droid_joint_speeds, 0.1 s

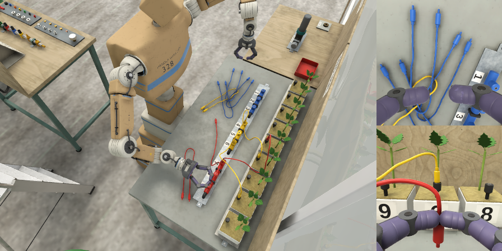R joints 41 53 -102 87 66 -23 153, 530 -389 964, 100 -1 -2, -1 -100 0, 0, tips 0 -8 131, 0 8 132. L joints 121 49 -116 119 -77 12 -3, 359 328 1035, 7 0 -100, 94 35 7, 18, tips 0 17 130, 0 -17 131. Torso joints 560. Base. Camera 634 -775 2083, -27 45 -85, 86 51 0

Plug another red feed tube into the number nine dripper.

[0.01, 0.01, 0.01, -0.03, -0.03, 0.01, 0.04, 1.00, 0.000, 0.000, 0.000, 0.000, 0.000, 0.000, 0.00, 0.00, 0.00, 0.00, 0.00, 0.00, 0.00, 0.85, 0.000, 0.000, 0.000, 0.000, 0.000, 0.000, 0.000, 0.000, 0.000, 0.00]
